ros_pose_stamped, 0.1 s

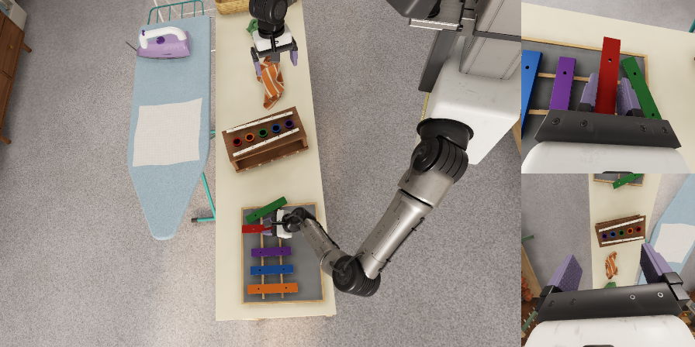R 515 69 600, -6 25 -97, 82 57 10, 94. L 506 432 81, 78 25 -57, 30 -95 0, 31. Base. Camera 190 682 1483, 27 -30 -92, -93 -32 -17
right_pose: {position: {x: 0.5151, y: 0.0690, z: 0.6004}, orientation: {x: -0.454, y: -0.881, z: -0.101, w: 0.084}}
right_gripper: {position: 0.0940}
left_pose: {position: {x: 0.5062, y: 0.4321, z: 0.0807}, orientation: {x: -0.876, y: -0.134, z: -0.458, w: 0.071}}
left_gripper: {position: 0.0312}
base: {forward: 0.0000, left: 0.0000, turn_left: 0.000}

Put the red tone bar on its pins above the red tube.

right_pose: {position: {x: 0.5151, y: 0.0690, z: 0.6003}, orientation: {x: -0.455, y: -0.881, z: -0.100, w: 0.084}}
left_pose: {position: {x: 0.5307, y: 0.3996, z: 0.1147}, orientation: {x: -0.883, y: -0.073, z: -0.462, w: 0.039}}
left_gripper: {position: 0.0197}
